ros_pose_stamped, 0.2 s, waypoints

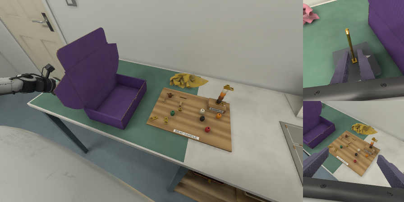R 397 -168 428, 57 52 -63, 61 -78 -9, 128. L 464 639 71, 77 -8 -63, -11 -99 0, 22. Base. Head 27 47. Camera 141 36 554, 61 31 -73, 45 -89 0
right_pose: {position: {x: 0.3965, y: -0.1680, z: 0.4278}, orientation: {x: -0.861, y: -0.275, z: -0.388, w: 0.179}}
right_gripper: {position: 0.1280}
left_pose: {position: {x: 0.4639, y: 0.6388, z: 0.0705}, orientation: {x: 0.902, y: -0.048, z: 0.429, w: 0.024}}
left_gripper: {position: 0.0216}
base: {forward: 0.0000, left: 0.0000, turn_left: 0.000}
head: {pan: 0.470, tilt: 0.820}

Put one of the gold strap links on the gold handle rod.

left_pose: {position: {x: 0.4641, y: 0.6384, z: 0.0735}, orientation: {x: 0.901, y: -0.048, z: 0.430, w: 0.024}}
head: {pan: 0.468, tilt: 0.820}
